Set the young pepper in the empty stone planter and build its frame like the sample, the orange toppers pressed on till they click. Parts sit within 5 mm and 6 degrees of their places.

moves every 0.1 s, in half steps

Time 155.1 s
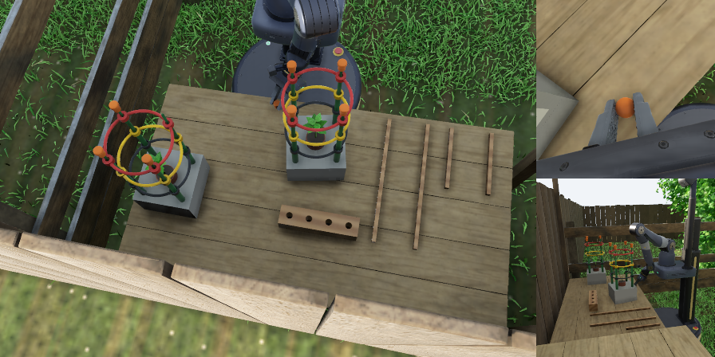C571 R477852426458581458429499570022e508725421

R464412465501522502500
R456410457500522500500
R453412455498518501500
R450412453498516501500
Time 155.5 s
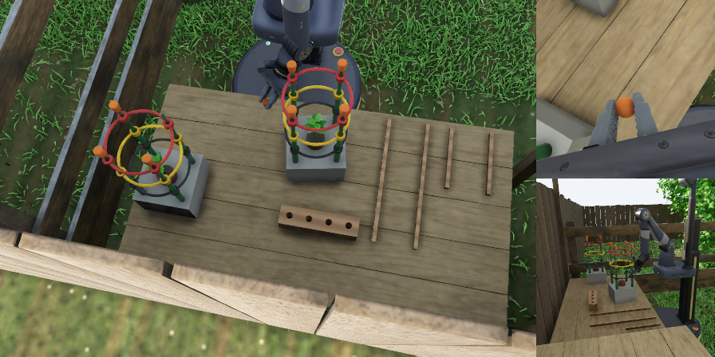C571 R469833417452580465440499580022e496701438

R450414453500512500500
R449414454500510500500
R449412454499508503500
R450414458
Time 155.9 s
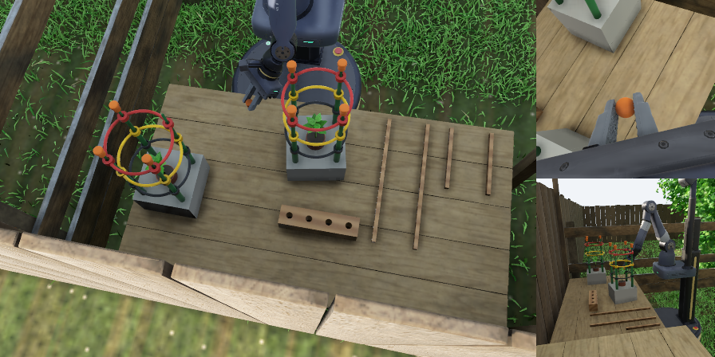C571 R458814407450580468447500585022e489688456

R447412457501502502500
R446410458500502500500
R449412461
R451412460
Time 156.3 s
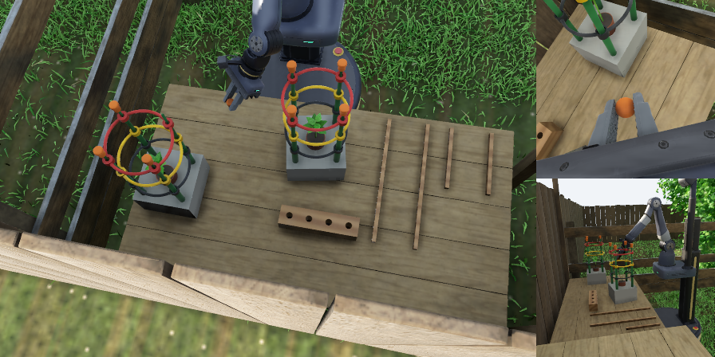C571 R447795397449580468448501585022e485682469

R450412462501498502500
R449408461500496500500
R450408462500492500500
R450408462500492500500
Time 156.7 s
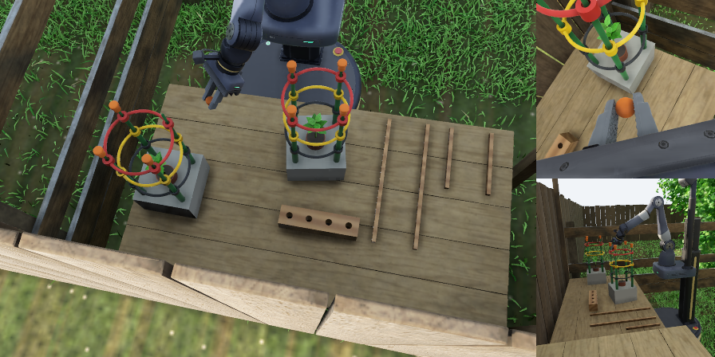C571 R437775388450580467445501584022e484680476

R448410463501490502500
R448410463501488502500
R448412463499486503500
R451424466498486501500
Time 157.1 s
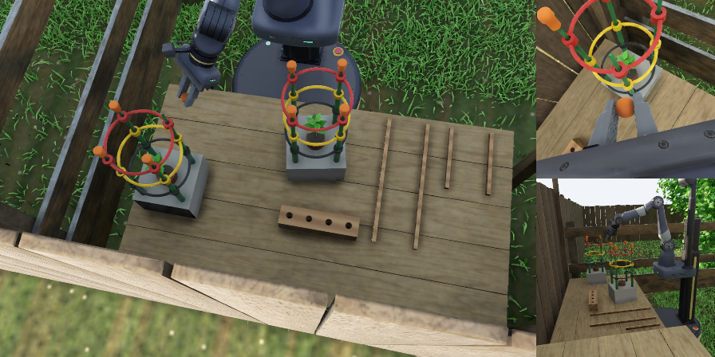C571 R427758381452580464440500580022e482680477

R457446468498486501500
R463478474500484500500
R475498482500488500500
R489500494500494500500
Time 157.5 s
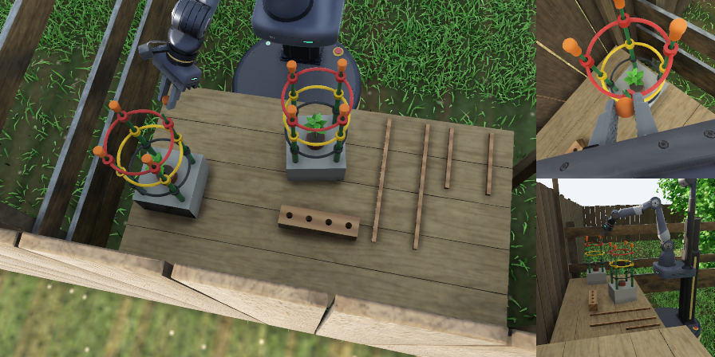C571 R418749374457580458431500572022e478682473

hold
hold
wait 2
R501500502
R503500501
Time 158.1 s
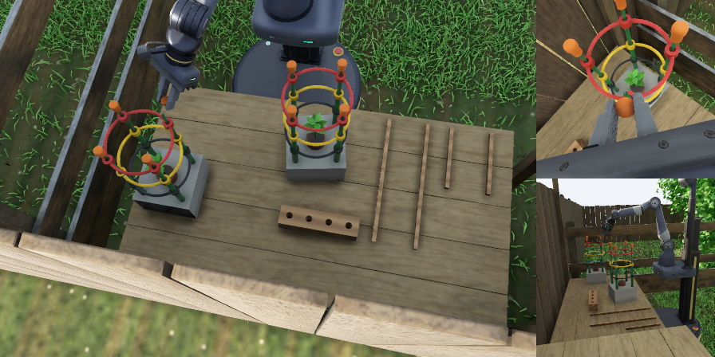C571 R418749374457580458430500572022e478682473

hold
R501500502
hold
hold
R486500488
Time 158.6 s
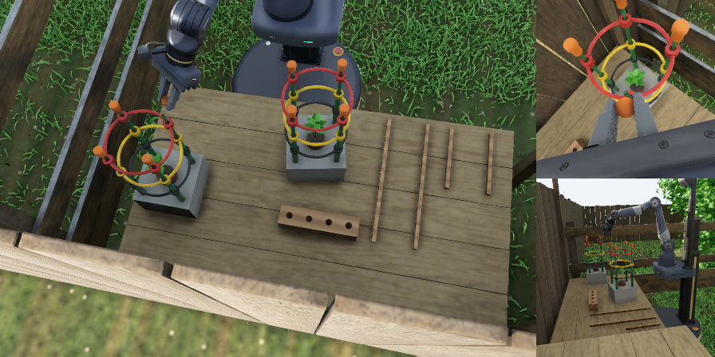C571 R418749374457580458430500572022e478682473

R473500477
R474502478
R485504489
R494506496
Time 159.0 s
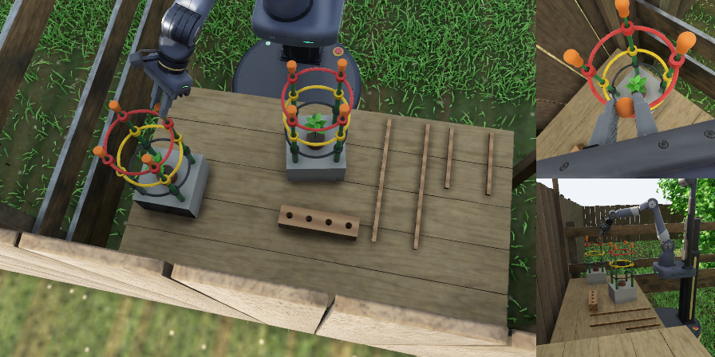C571 R413750370457580458430500572022e475684469

R497506499
R501508502
R501512502
R501514502
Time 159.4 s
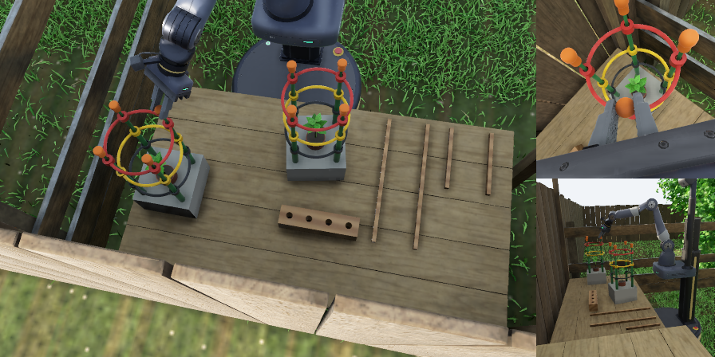C571 R413752369457580458430500572022e475684468

R501516502
R499510503
R499504503
hold
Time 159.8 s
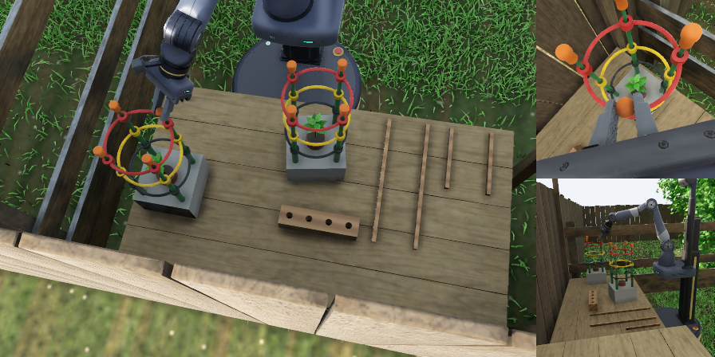C571 R413755369457580458430500572022e474684468

hold
R500508500
R500516500
R501522502
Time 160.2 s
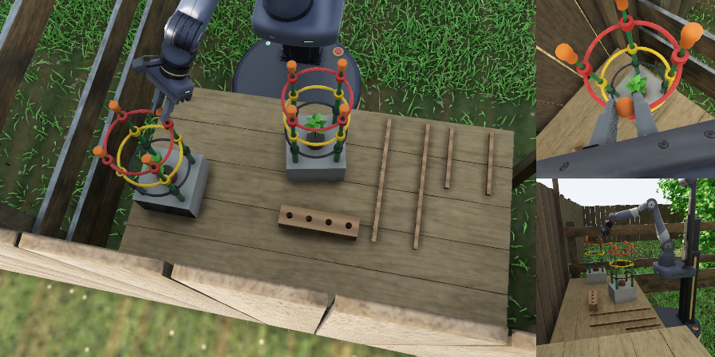C571 R413755369456579457430501572022e474684468

R501528502
R500530500
R498526501
R499514503
